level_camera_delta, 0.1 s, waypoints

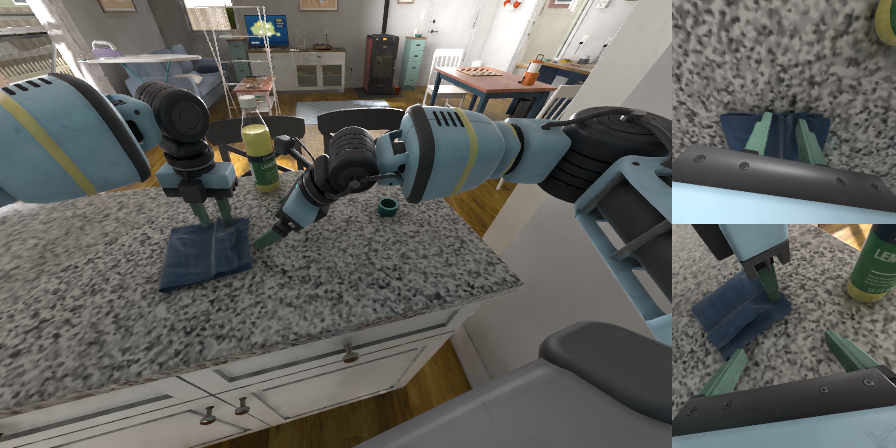R -122 301 328, -70 70 15, 20 -1 98, 110. L -248 313 344, -7 100 0, 99 7 8, 34. Camera 1252, 0 69 73, 100 0 0

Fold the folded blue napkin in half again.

R500500500500500500500 L499503500500500500495
